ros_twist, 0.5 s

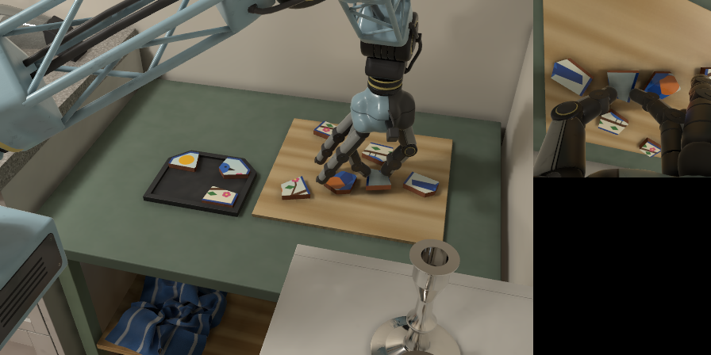R 713 -414 831, -1 -1 -100, -31 95 -1, 18, tips 0 -20 176, 30 107 171, 0 21 178, -30 107 170. Camera -246 -537 1587, 73 27 -63, 32 -95 -3

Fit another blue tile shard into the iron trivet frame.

twist: {linear: {x: -0.024, y: 0.188, z: 0.026}, angular: {x: -0.01, y: -0.01, z: -0.96}}
gripper: {position: 0.003}
thumb: {thumb_x: 0.000, thumb_y: -0.006, thumb_z: 0.003}
index: {index_x: 0.000, index_y: 0.001, index_z: -0.001}
middle: {middle_x: 0.000, middle_y: 0.007, middle_z: 0.002}
ring: {ring_x: 0.000, ring_y: -0.003, ring_z: 0.000}
